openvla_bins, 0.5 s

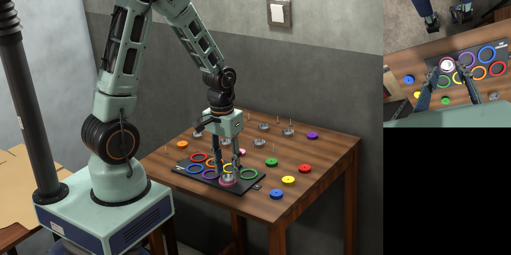R 101 116 1558, 11 88 46, -76 -23 61, 49. Base. Camera 882, -11 -88 -46

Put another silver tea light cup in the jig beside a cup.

165 83 184 128 128 128 93 128 128 128
